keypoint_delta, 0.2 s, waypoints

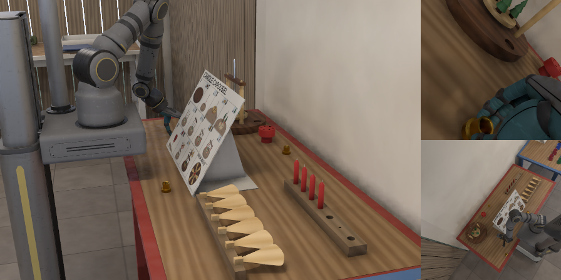R -139 570 1669, 0 100 0, 97 0 24, 13, tips 13 25 104, 20 52 106, 6 51 105. Base. Camera 594, -1 34 94, 100 2 0

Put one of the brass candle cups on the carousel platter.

R507485503512500504486500498t501513497i498491498m499494498 B500501500
